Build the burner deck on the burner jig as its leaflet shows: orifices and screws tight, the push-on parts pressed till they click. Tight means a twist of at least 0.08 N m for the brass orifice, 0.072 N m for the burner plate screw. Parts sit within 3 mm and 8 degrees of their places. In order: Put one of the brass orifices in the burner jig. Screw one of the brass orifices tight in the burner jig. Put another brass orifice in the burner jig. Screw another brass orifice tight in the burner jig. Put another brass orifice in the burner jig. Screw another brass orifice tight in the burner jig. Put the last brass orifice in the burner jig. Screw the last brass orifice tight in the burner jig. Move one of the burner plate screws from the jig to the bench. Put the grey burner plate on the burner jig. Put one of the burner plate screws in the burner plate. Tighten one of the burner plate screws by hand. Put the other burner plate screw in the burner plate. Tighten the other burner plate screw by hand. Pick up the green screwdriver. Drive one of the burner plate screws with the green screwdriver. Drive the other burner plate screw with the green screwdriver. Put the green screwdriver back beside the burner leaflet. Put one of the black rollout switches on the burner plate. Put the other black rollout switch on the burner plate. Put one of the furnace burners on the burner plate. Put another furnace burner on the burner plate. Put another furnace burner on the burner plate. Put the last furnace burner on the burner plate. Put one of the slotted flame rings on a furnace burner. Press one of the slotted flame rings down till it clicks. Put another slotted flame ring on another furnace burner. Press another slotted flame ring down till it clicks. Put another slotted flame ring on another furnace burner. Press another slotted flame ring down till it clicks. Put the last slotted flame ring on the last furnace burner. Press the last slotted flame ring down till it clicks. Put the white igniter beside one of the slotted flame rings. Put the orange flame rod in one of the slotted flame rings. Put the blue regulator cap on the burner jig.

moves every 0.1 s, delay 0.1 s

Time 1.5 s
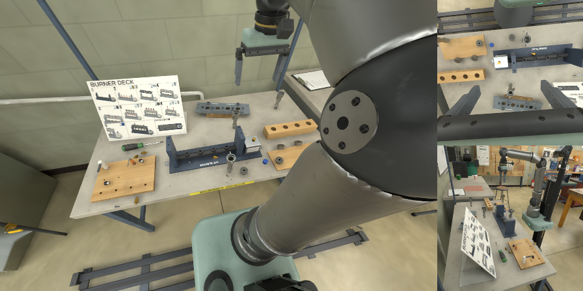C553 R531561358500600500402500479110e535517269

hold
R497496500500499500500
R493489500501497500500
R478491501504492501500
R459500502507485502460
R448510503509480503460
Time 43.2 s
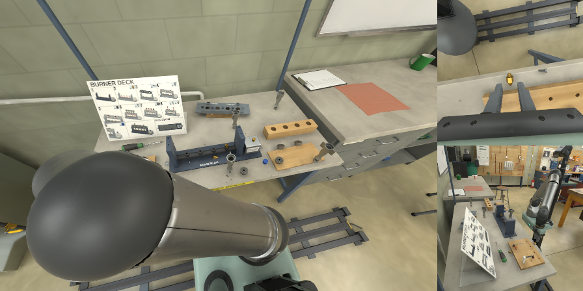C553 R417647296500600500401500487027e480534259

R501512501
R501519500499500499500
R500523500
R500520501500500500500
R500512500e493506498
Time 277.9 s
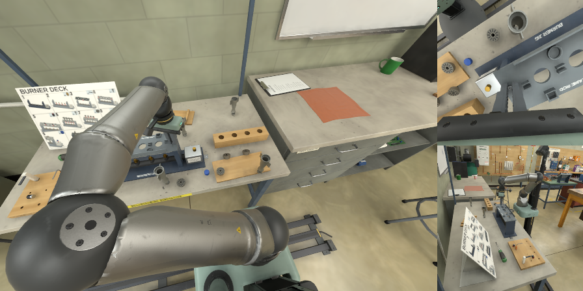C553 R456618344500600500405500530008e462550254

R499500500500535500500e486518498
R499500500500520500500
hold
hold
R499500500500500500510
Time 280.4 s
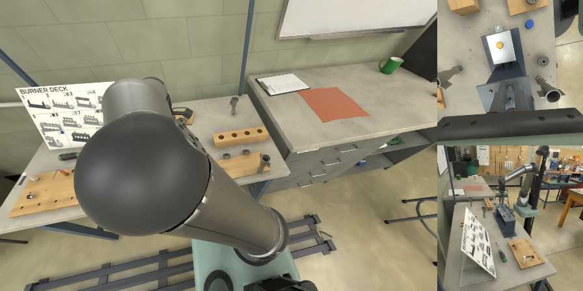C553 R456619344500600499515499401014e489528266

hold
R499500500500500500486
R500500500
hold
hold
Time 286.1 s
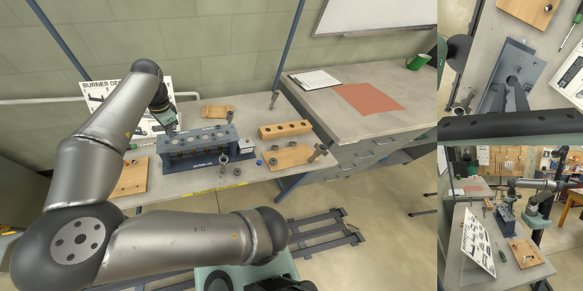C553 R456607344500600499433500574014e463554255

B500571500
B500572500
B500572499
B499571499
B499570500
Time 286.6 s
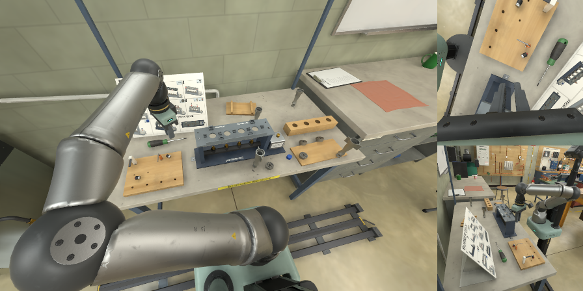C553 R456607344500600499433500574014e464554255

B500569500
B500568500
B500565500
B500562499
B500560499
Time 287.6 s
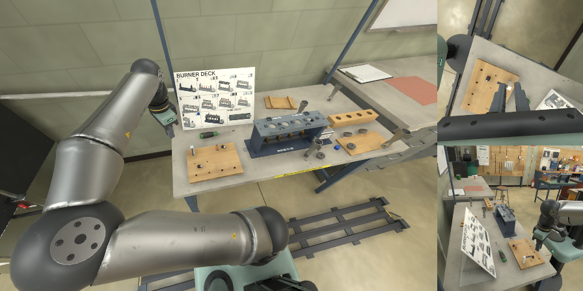C553 R456607344500600499433500574014e462554254

B500533499
B500528499
B500522500
B500516500
B500511500
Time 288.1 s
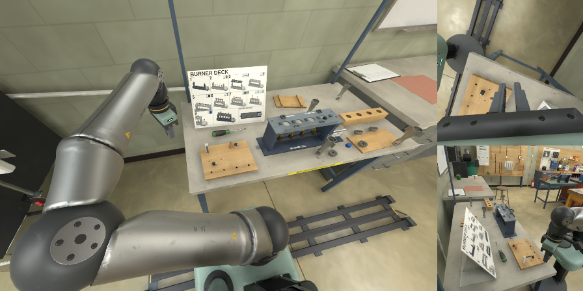C553 R456607344500600499433500574014e461554254

hold
hold
hold
hold
R500500500
hold
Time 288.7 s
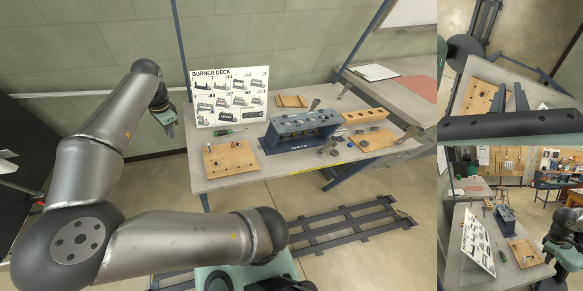C553 R456607344500600499433500574014e460554254

hold
R501492501499497501500
R503485503498494502500
R508484508496486504500
R512488511494477505500
R516494513491473506500e520478532
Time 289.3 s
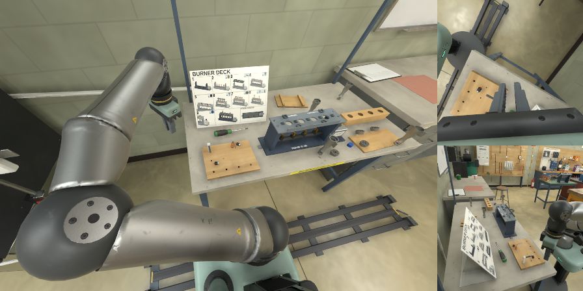C553 R458601346496600494422500562014e464548258

R516499513490472506500e517484537
R517503514490471504500
R518505514490471503500
R518507514489472502500
R519509514489472501500e503507537
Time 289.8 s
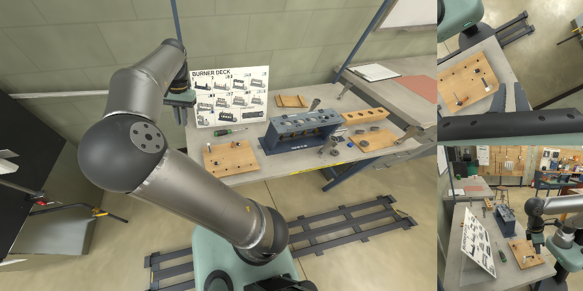C553 R468602354497596472401500511014e473540278

R520510514489471500500e499511534
R520511514489471498500e498513531
R520512514490472497500e497514528
R521512515490471496535e496515524
R521513516490471494500e494515520
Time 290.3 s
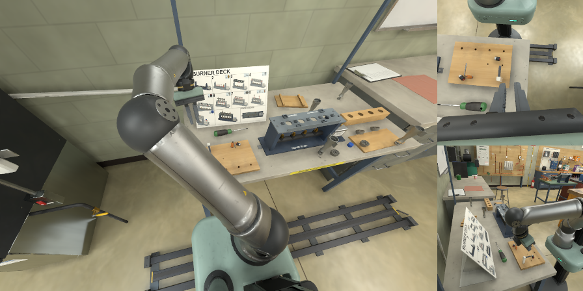C553 R479608362520588457410500457014e473546296

R521514517491471493500e493515516
R521515517492471493500e493514511
R522516518493472492500e492513506
R521517519495472491500e490512502
R521517520495471490500e489511497
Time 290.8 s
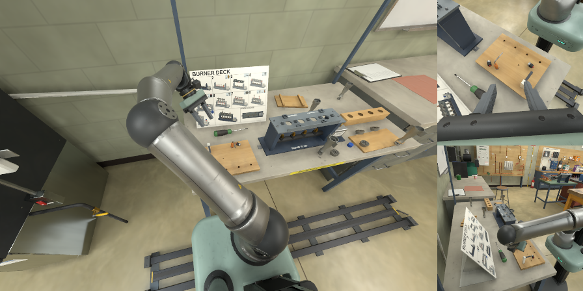C553 R491616372554576464446499416049e469554304

R521519520496471489500e488510493
R520520521498471489500e488508490
R519522521499471489500e487508487
R518526522500471489500e485510486
R517531522501472490500e483514486
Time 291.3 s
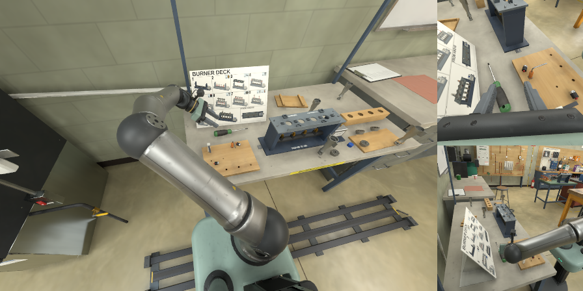C553 R502628384580560498498499400049e463559301

R515534519502474491500e482519487
R509529512502483494500
R504521506502492498500
R502511502
R500504500501499500500
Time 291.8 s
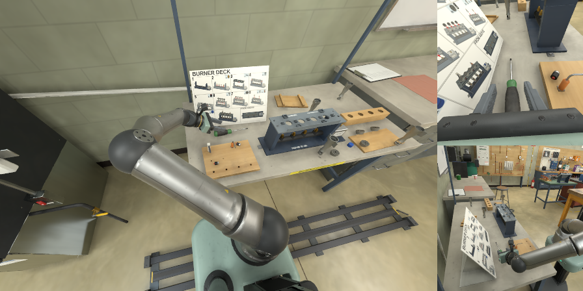C553 R508642391583550526530499405049e456568297

hold
hold
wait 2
R501500500
hold
hold
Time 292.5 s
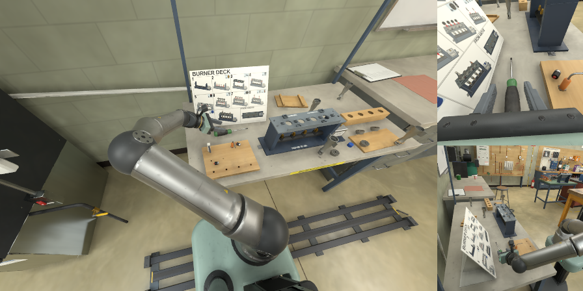C553 R508643391582550526530500405049e455568297

hold
R501506500
R501513500500501500500
R500521500500502500500
R500526499500502500500
R501521499
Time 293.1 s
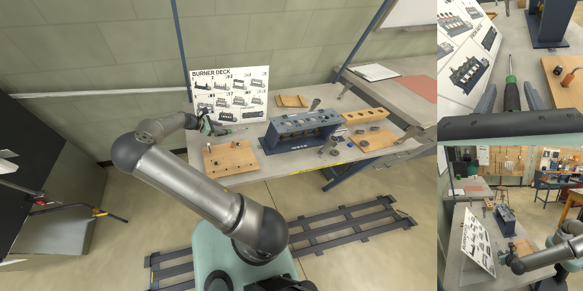C553 R508648391583550525529500404049e454572299

R501513500500501500500
R500506500
hold
hold
R500500500500500500460
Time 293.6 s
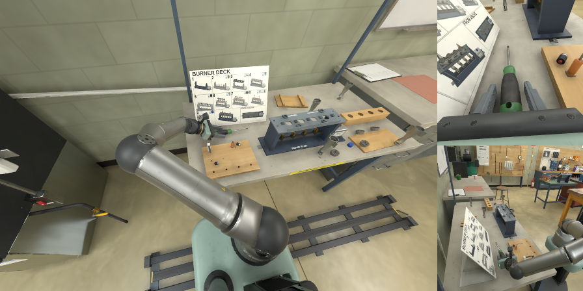C553 R508655391583550524527500404049e453576301

R500500500500500500460
R500500500500500500462
hold
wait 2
R500490500
R500479500e502489494
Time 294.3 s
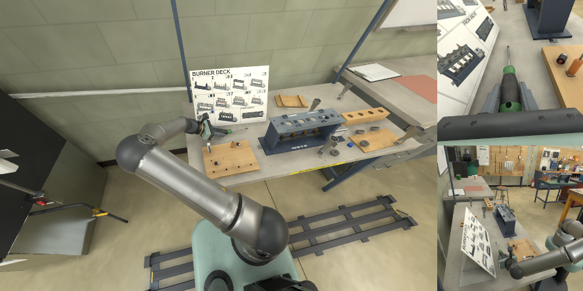C553 R508655391583550524527500404033e453576301

R500465500e505480490
R501453499e511471489
R506444496499504503500e520462490
R511442493498507507500e527457493
R517445489498511512500e535454497
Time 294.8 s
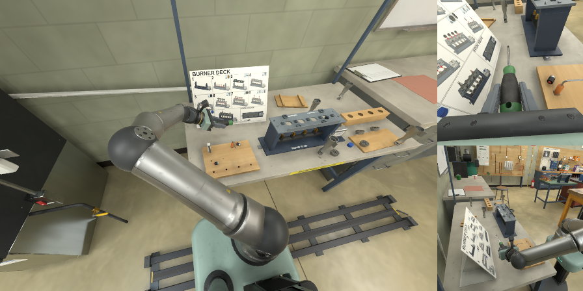C553 R509634390582552522525500403033e459562297

R523448485498515516500e541455500
R528451483498518519500
R529454482499520521500
R531458481501521522500
R531462482503521523500
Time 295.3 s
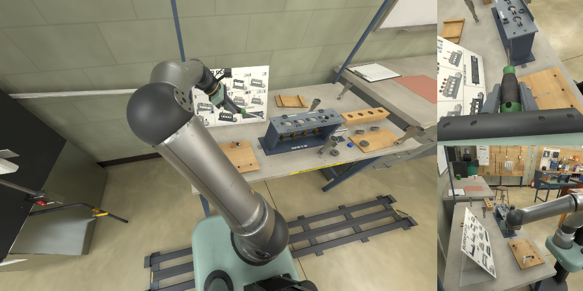C553 R522605382564577498496500400033e483538295

R531465483505521523500e546475492
R530468484507522523500e543479489
R530471484509522522500
R531473486510521521500
R531475488512521520500
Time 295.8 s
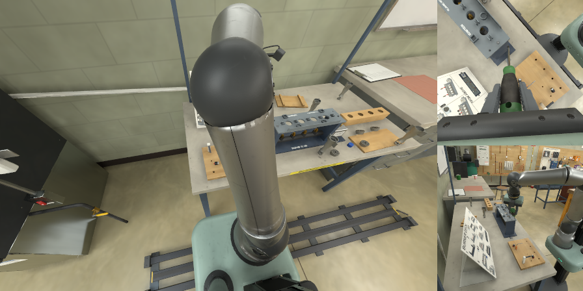C553 R539586372521597490456500410033e509523289

R530477489514521518500
R527482490513518515500
R522489493511514512500e570498464
R521491496510513510500e559504467
R525492495513516510500e550508463
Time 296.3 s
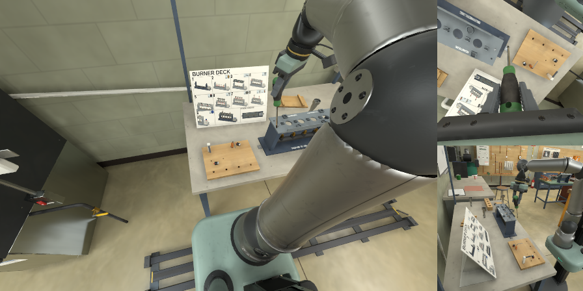C553 R554576367488599512427500431033e543518271

R528497496516518511500
R524504498514514509500
R514512501508508505500
R505511503
R502504501501501500500
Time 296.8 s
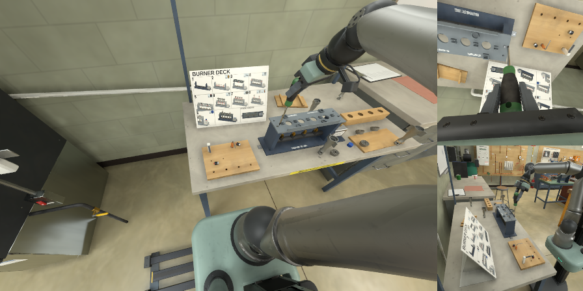C553 R566576366479590538412499452033e562522255

R500500500
hold
hold
R500500501500502500500
R500501502500506500500
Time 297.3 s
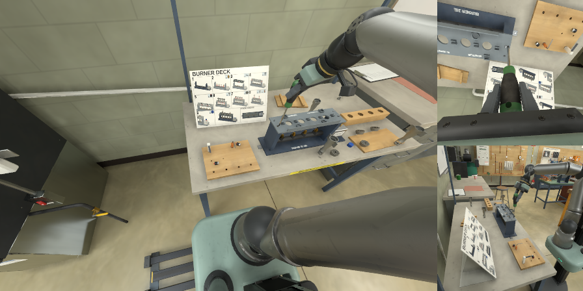C553 R567577366479590539412500453033e562522254

R500502503500512500500
R501502504500517500500
R502502506500519500500
R502503506500520500500
R501502504500516500500
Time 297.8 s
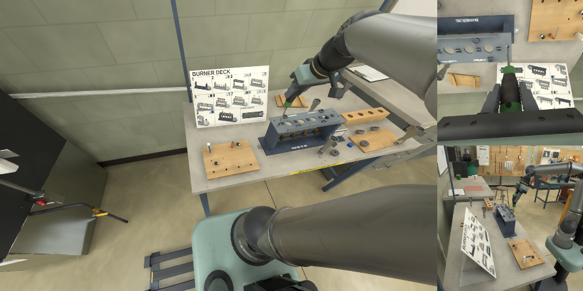C553 R567578368489590543403500476033e555520255

R500501502500510500500
hold
R500500501500501500500
hold
hold
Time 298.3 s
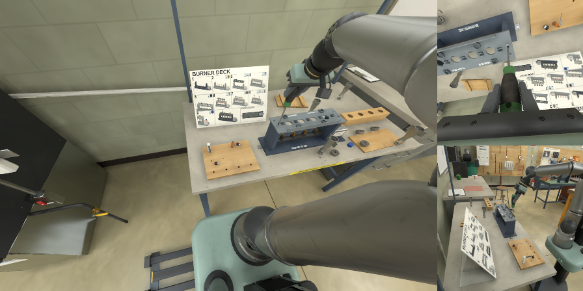C553 R568579370497590544400500494033e551519255

R500502499
R501504499
R501505499
R500505499
R500503499
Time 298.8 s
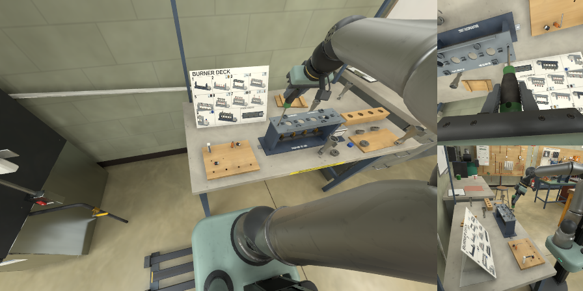C553 R568581369497590544400500494033e551519255

R500502499499500500500
hold
hold
R500502499499503500500
R500502500499505500500
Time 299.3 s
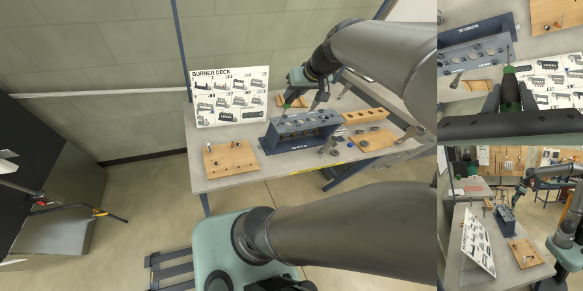C553 R568581369497589545400500494033e552519255

R500502500499509500500
R500502500499513500500
R500502499499515500500
R501502499499516500500
R501502499499517500500
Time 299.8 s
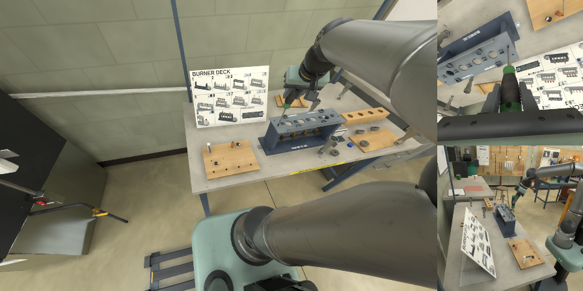C553 R568581369507589544401500516033e548519255

R501502499499518500500
R501502500499517500500
R501502500499515500500
R501502499499511501500
R501502499499507501500
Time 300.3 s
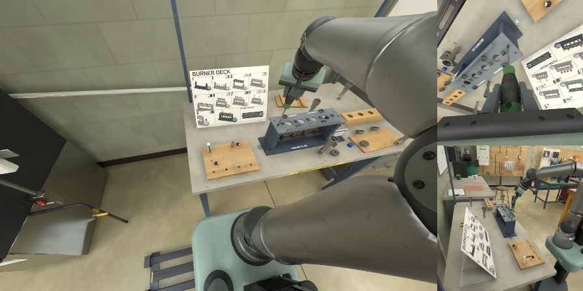C553 R568581369519589540410500543033e544518257

R500502499499504500500
hold
hold
hold
R500502500499504500500
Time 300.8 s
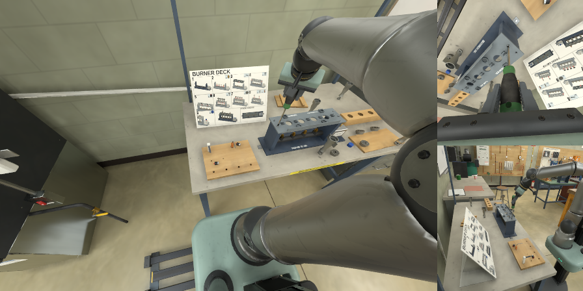C553 R568581369521589540412500547033e544518257

R500502500499507500500
R501502500499511501500
R501502499499514501500
R500502499499517500500
R500502499499518500500
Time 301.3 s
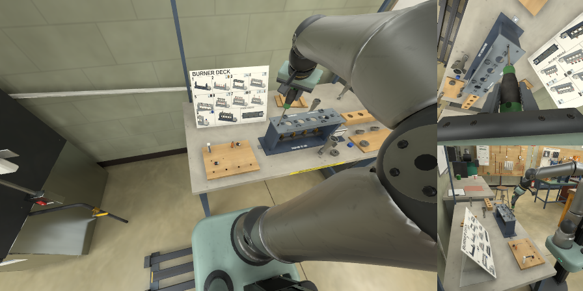C553 R569581369527590535421500561033e542518259

R501502499499518501500
R501502499499517501500
R500502499499513500500
R500502499499509500500
hold
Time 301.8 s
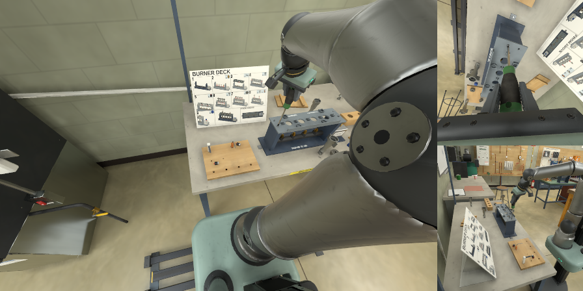C553 R569581369536589527439500579033e539517264

hold
hold
R500502499499499501500
R500502499499497501500
R500502499499495500500
R499502500499494500500
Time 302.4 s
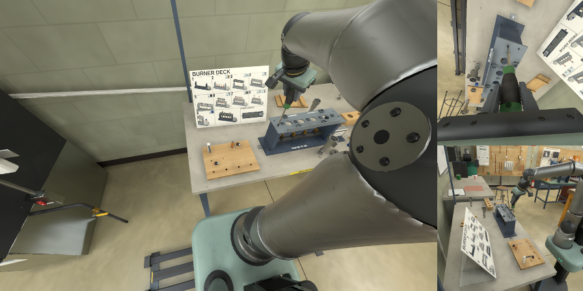C553 R569581369535590528439499579033e539517264

hold
R500501500
R500497499
R500494499
R500494499
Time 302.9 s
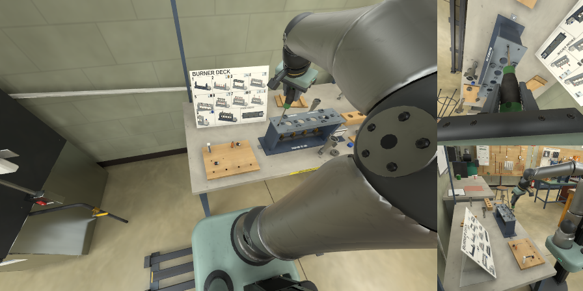C553 R569581369533590529435500576033e540517263

hold
hold
hold
R500491500
R503480501500498500500
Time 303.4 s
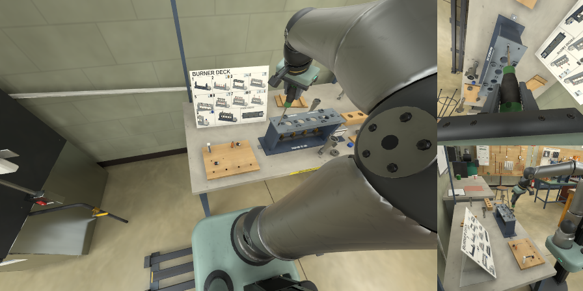C553 R569579369533590528435500576033e540517263

R517470503500494500500
R534465506500489500500
R547471508500485500500
R555480509500482500500
R559489510500481500500
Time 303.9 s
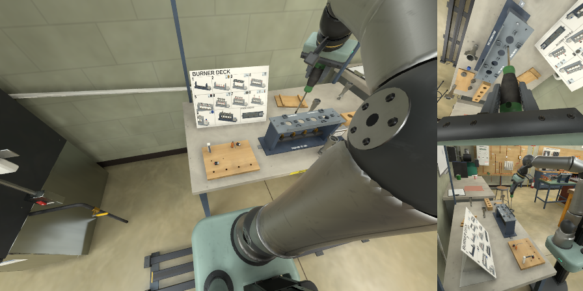C553 R585563372526590534421500562033e540517266

R560495510501480499500
R560500510501480499500
R560505510500481499500
R559511511500481499500
R556516511501481500500
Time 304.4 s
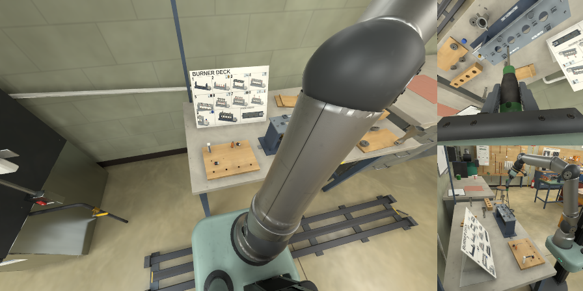C553 R618563378512590541404500529033e541521293

R552523511501483500500
R545529511501487500500e541527532
R529527508501492500500
R514520505500496499500
R504509502500499499500
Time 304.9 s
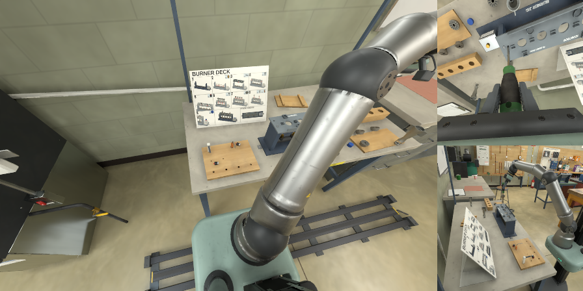C553 R641576383501590544400499504033e562535313

hold
R500500500
hold
hold
R501500501500503500500
R502501503500507500500
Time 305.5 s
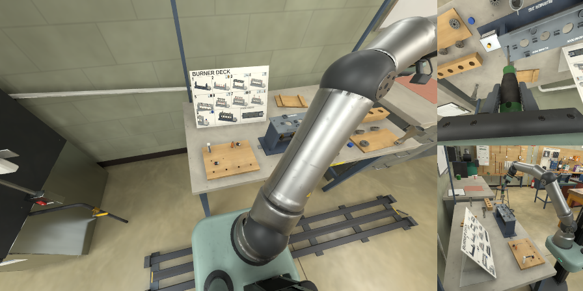C553 R642578384502590544400500505033e563535314

R504503505500512500500
R505504507500515499500
R504503506500512499500
R503501504500508500500
R502500501500505500500
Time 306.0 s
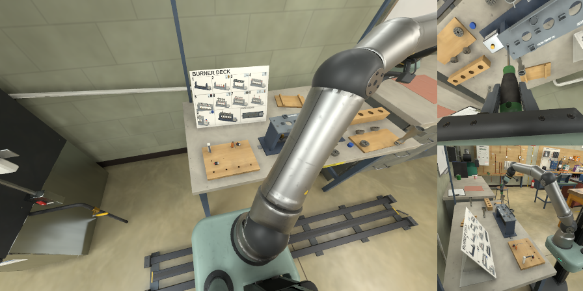C553 R644579387511590542403500526033e560536316

hold
hold
hold
R500502500
R500505500
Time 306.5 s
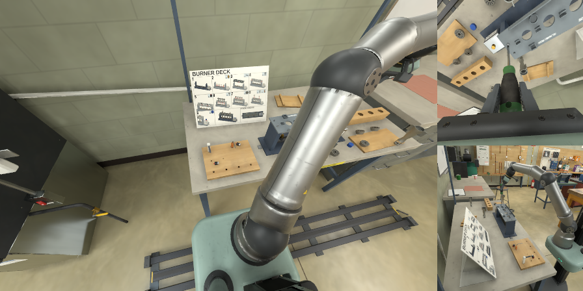C553 R644579387513590542404500528033e559536316

R500506500
R499505500
R500503500
hold
hold
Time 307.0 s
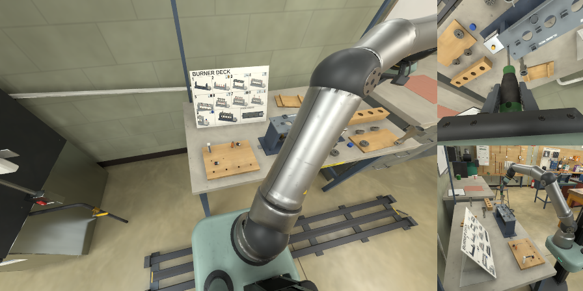C553 R644581387513590542404501528033e559536316

R500503500500502500500
R500503500500505500500
R501503501500509500500
R501503501500513501500
R501503501500515500500
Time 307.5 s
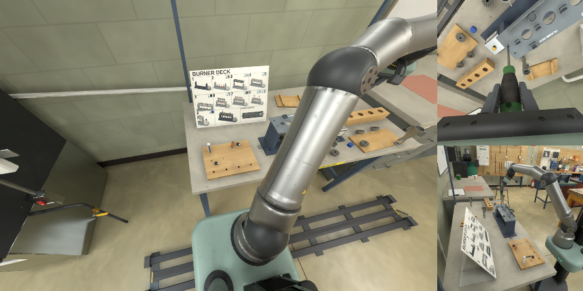C553 R644581387517590541407500538033e557535317

R500502500500517500500
R501502500500517500500
R501502500500517501500
R501502500500517501500e490505511
R500502501500515500500
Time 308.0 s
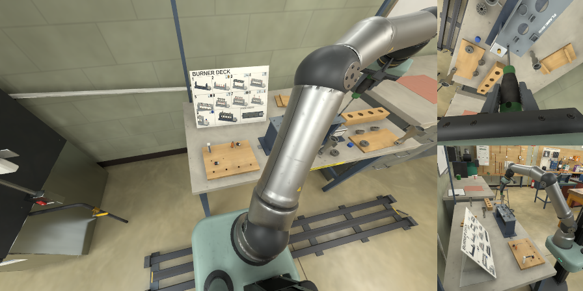C553 R645581387528590534423500564033e552535319

R500502501500511500500
R500502500500508501500
hold
hold
hold
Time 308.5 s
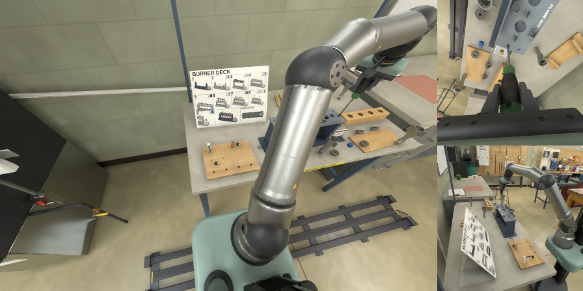C553 R645581387533590529433501574033e549537322

R500502500500499501500
R500502501500496501500
R500502501500494500500
R499502501500494500500
R499502500500496500500
R500502500
